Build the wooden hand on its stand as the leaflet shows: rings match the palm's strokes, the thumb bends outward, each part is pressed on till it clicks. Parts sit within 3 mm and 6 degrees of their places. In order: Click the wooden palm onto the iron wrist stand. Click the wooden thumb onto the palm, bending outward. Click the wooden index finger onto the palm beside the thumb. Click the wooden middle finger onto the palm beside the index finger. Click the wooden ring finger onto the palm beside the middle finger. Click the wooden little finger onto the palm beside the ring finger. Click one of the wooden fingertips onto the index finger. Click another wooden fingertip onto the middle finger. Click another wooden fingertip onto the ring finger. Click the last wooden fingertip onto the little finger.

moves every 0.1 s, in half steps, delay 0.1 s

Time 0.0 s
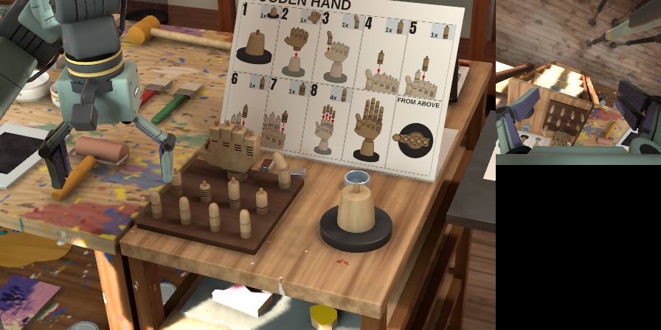C532 R451634463500600500400500508120e414612535

hold
B500498500
B498492500
B497484500
B495476500
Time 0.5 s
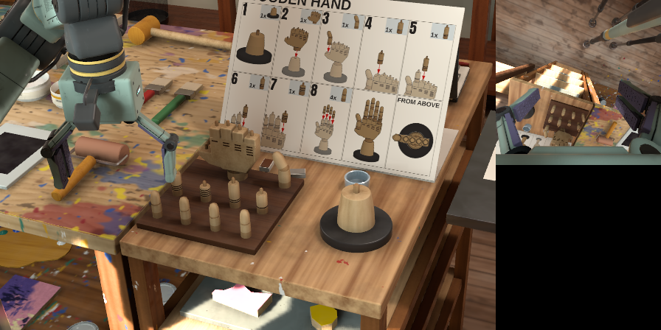C532 R453634463500600500400500508120e415612535

B494469500
B493464500
B493461500
B492461500
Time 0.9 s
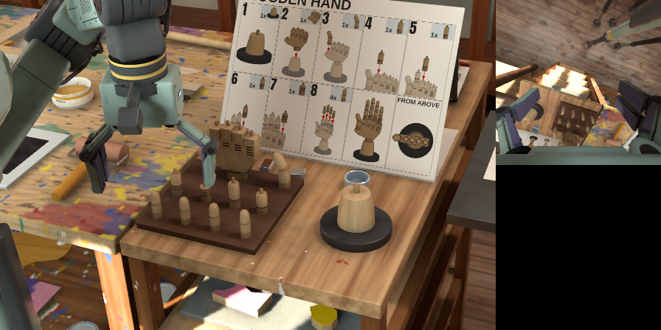C532 R466634459500600500400500508120e427612532

B492462500
B493464500
B494468500
B495475500
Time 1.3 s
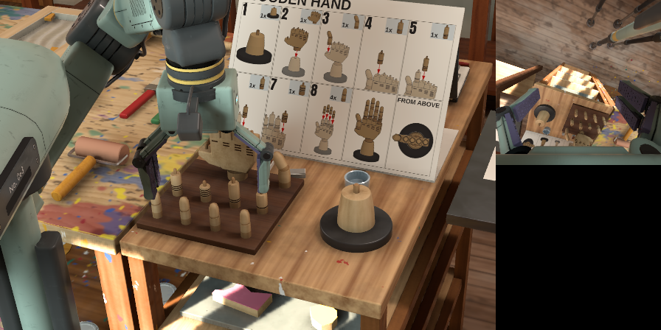C532 R484634454500600500400500508120e446612527

B497482500
B498490500
hold
hold
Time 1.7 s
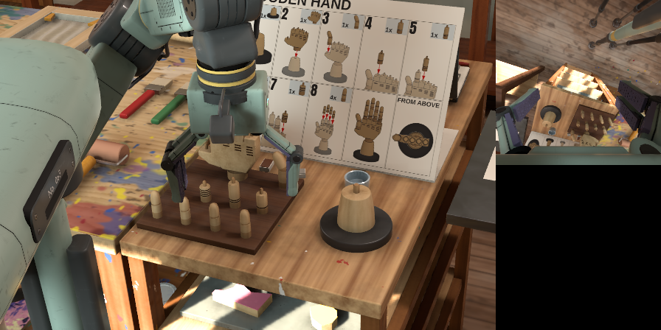C532 R489634453500600500400500508120e451612525

hold
hold
hold
hold
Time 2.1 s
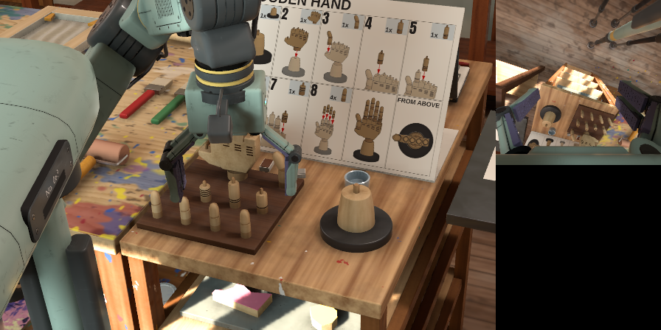C532 R488634453500600500400500508120e451612525

R498494514500498500460
R499490531500496500460
R497494562500488500460
R497500588500480500460e439518539
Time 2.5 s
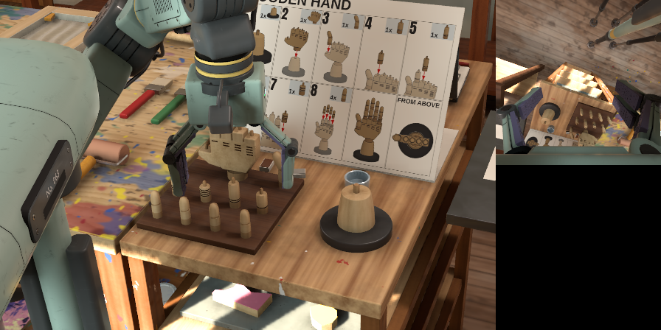C532 R488633459500600500400500504106e447614528

R494506605500470500460e417514543
R494508610500466500460e409508536
R493510603501464502460e412502527
R495512602501464502467e405488514
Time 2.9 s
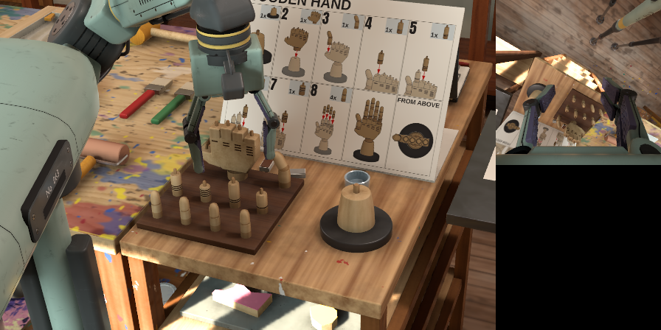C532 R487635481500600499402500481070e429616536

R495514599503462500500e413490511
R496512594502462499500e434502510
R495514589502464499500e446508508
R495516592500462500500e436488496
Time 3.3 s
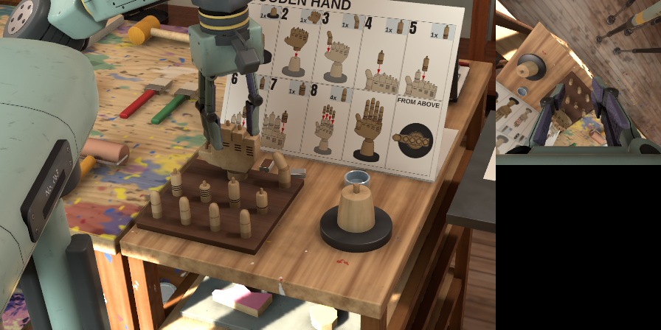C532 R486638502500600499411500455046e414616539

R495516589502462499500e444484492
R496516591503462500500e458496497
R496518591502464499500
R497522595500462500500
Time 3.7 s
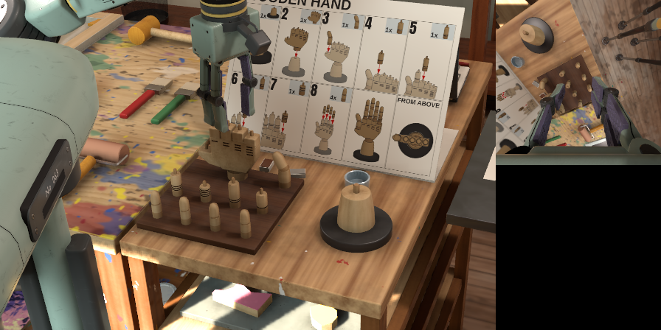C532 R486641518500600500424500435046e406615538

R494524598500462500500
R495526599503464500500
R495530602503466500500
R495532599502468499500
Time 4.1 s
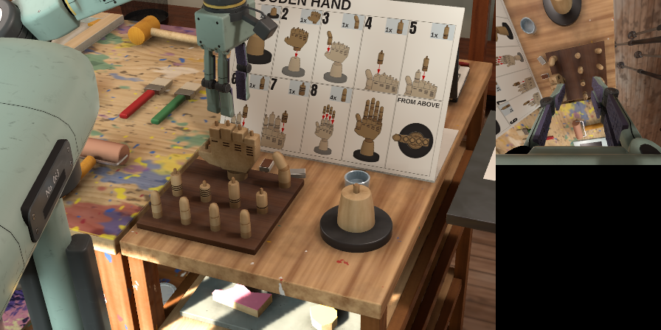C532 R485647542500600499446499416046e401618539

R495536592502472499500
R497538575502480499500
R500534546
R500526523
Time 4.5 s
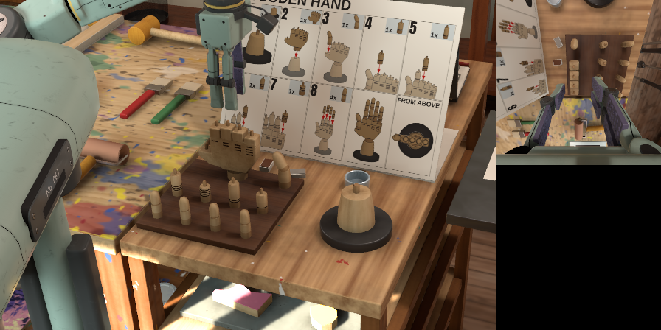C532 R484653557500600499460499408046e400621541

R500514507
hold
hold
hold
hold
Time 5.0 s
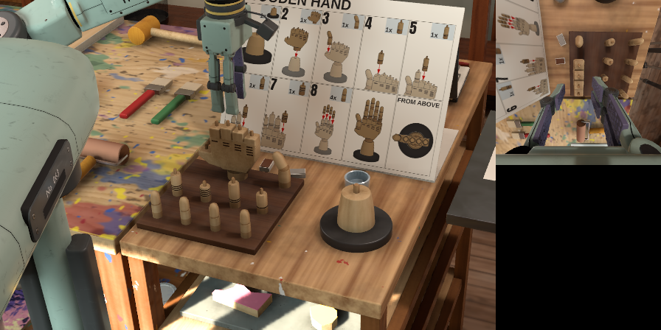C532 R484656559500600500460500409046e400623541

R500514500
R500532500
R500558500
R500574500
R500580500
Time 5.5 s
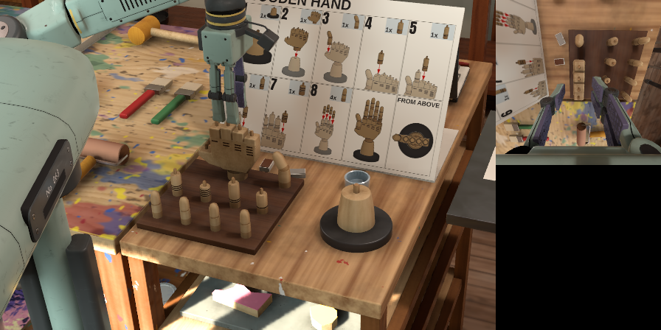C532 R484664559500600500459500409046e398628543

R497574500500502500500
R497554500
R500532500
R500516500
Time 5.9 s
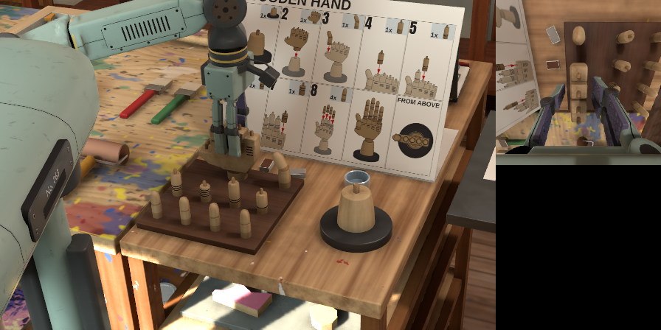C532 R484677559500600500459500409046e396633544

hold
hold
R500500500500500500460
R500500500500500500460
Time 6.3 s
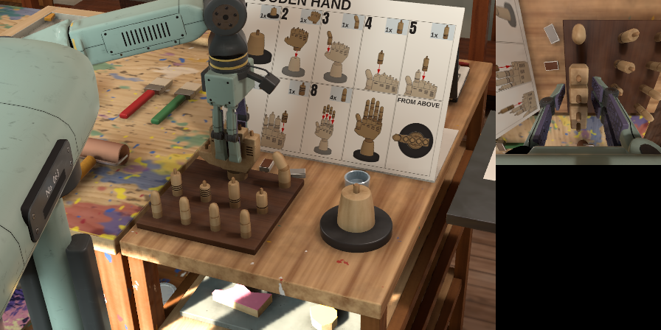C532 R484679559500600500459500409046e396634544

R500500500500500500460
R500500500500500500460
hold
R500500500
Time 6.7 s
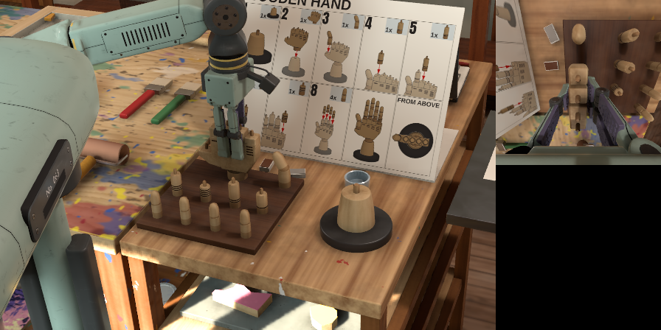C532 R484679559500600500459500409026e396634544

hold
hold
hold
hold
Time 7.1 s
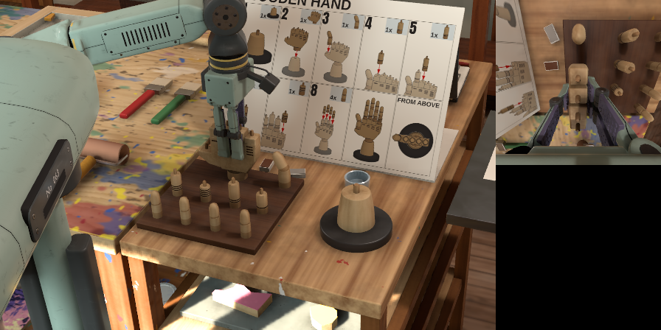C532 R484679559500600500459500409025e396634544

R500482500
R503462498
R516434488
R531418474
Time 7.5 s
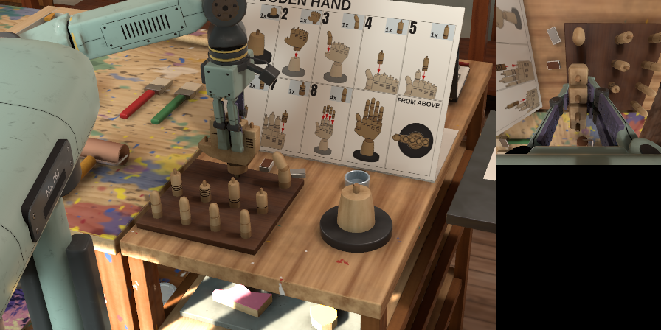C532 R485672558500600500459500409025e397631543

R553420457
R569434442
R580450434
R584460429
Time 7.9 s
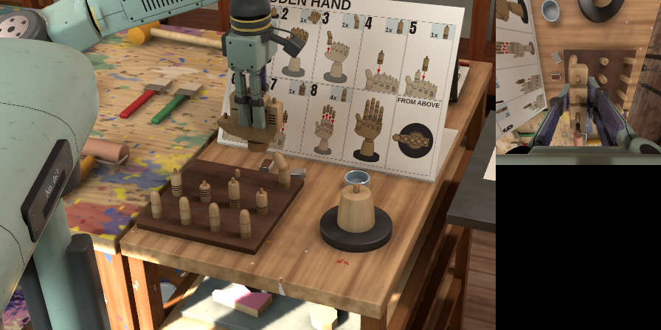C532 R496658548500600500459500409025e407623542

R584472429
R587478429
R591486425499502498500
R587496426
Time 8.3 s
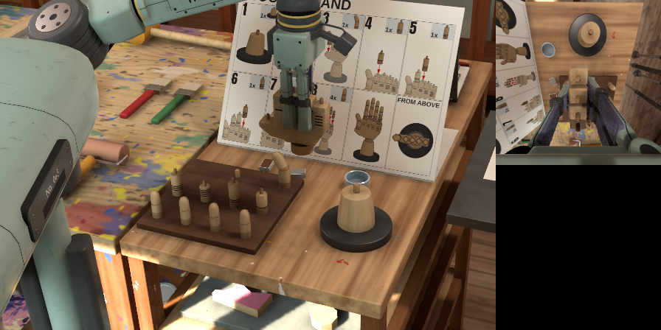C532 R514653533499600500459500409025e425618538

R579510432
R568520444
R545526463
R524524482
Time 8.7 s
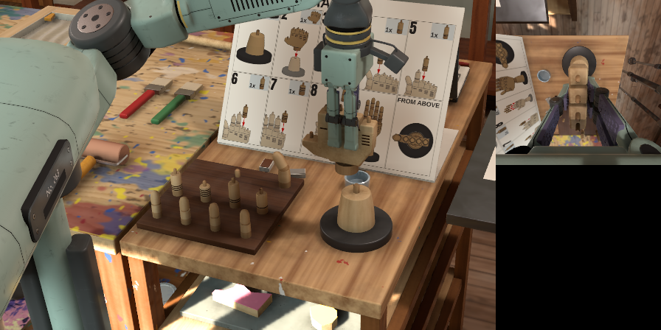C532 R530656519499600500458500409025e444618532

R506516495
hold
hold
hold
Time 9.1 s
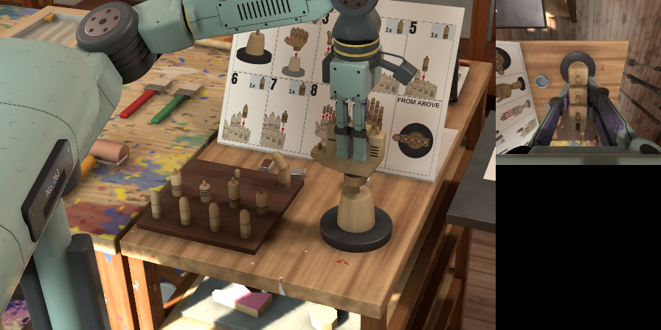C532 R531658518500600500458500409025e444619532

hold
R501504502
R501510502
R501514502
R501514502
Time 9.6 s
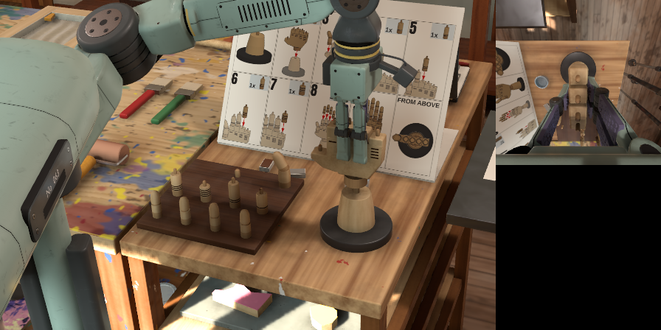C532 R531660518500600500458500409025e444620533

R500516500
R500518500
R500516500
R500514500
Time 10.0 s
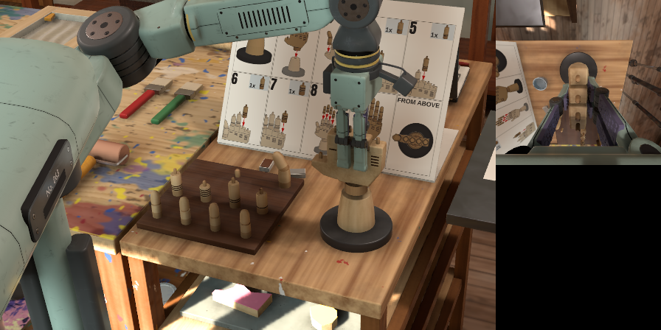C532 R531663518500600500458500409025e444621533

R500514500
R500522500
R500524500
hold
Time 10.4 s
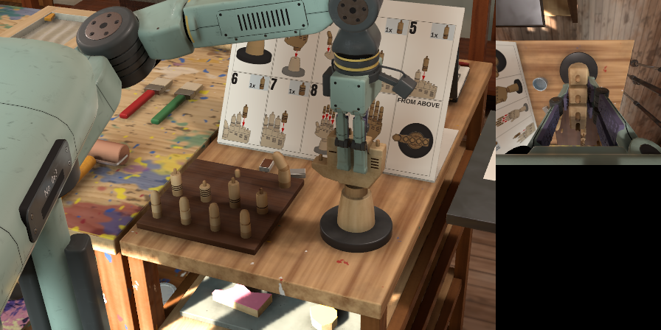C532 R531664518501600500458501409025e444621534

R498516501
R498510501
R498502501
R498498501
R498496501
hold
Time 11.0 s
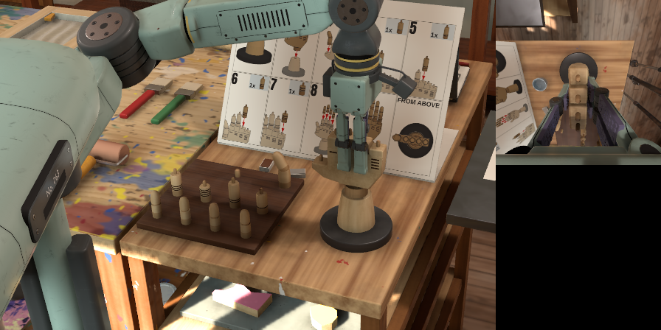C532 R531664518501600500458500409025e444621534

hold
R500498500500500500500
hold
hold
hold
R500500500
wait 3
R500500500500500500510
hold
hold
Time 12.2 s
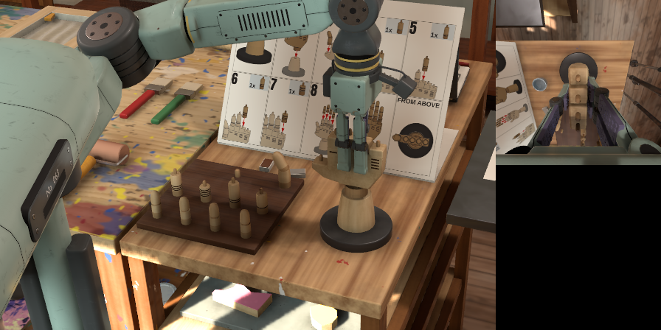C532 R531664518501600500458500409029e444621534

hold
R500496500
R498482501498500501503
R497462502
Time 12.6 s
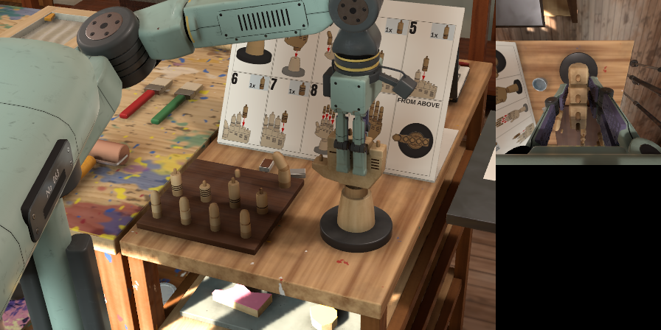C532 R531663518501600500458500409036e444620533

R490438507
R481424515
R460438523
R441464535
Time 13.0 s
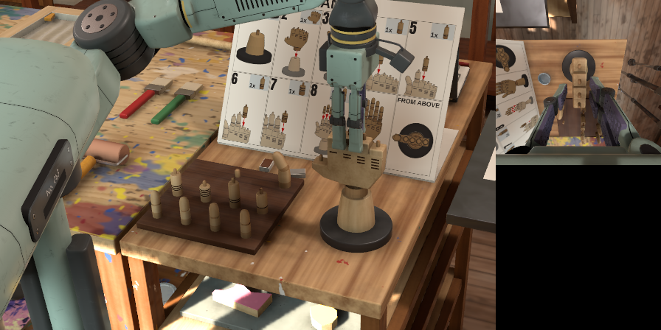C532 R528650520500600499458500409038e441615532

R425500547501498502500
R422526552
R425548557
R434558562500498500500
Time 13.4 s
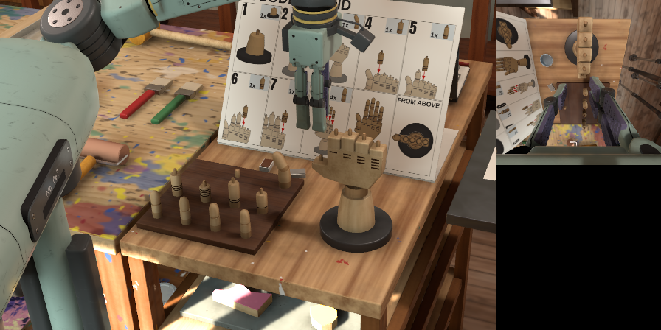C532 R513651530500600500459500409038e425617538

R448564567
R459566569498498501500
R473564563
R485556549
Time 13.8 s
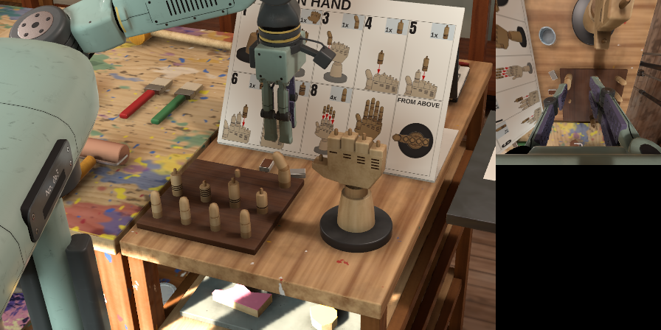C532 R504663543500600500460500408038e416623541

R493542530
R498530517
R499514506
hold
